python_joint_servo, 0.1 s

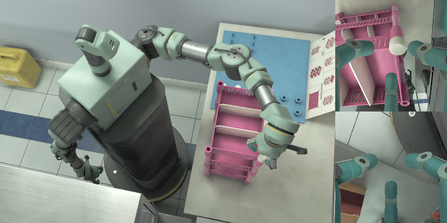R joints -26 11 -9 37 -139 17 117, -71 -291 479, -3 7 -100, 89 46 0, 40, tips 0 -28 147, 24 14 147, -24 14 147. L joints 110 14 -91 49 -127 135 -53, 612 140 1292, -2 1 -100, 77 -64 -2, 50, tips 0 32 146, 28 -16 146, -30 -17 146. Torso joints 504. Base. Camera 657 -258 2428, -32 25 -92, 75 65 -8
right.servo_j([-0.447, 0.194, -0.158, 0.642, -2.422, 0.293, 2.040])
right.gripper.move(0.040)
right.move_thumb(0.000, -0.028, 0.147)
right.move_index(0.024, 0.014, 0.147)
right.move_middle(-0.024, 0.014, 0.147)
left.servo_j([1.919, 0.245, -1.594, 0.863, -2.222, 2.350, -0.930])
left.gripper.move(0.050)
left.move_thumb(0.000, 0.032, 0.146)
left.move_index(0.028, -0.016, 0.146)
left.move_middle(-0.030, -0.017, 0.146)
torso.move(0.504)
base.move(0.000, 0.000, 0.000)

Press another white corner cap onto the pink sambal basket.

right.servo_j([-0.449, 0.193, -0.155, 0.645, -2.430, 0.294, 2.044])
left.servo_j([1.993, 0.402, -1.632, 1.034, -2.187, 2.392, -1.029])
left.gripper.move(0.063)
left.move_thumb(0.000, 0.039, 0.146)
left.move_index(0.034, -0.019, 0.146)
left.move_middle(-0.035, -0.020, 0.146)
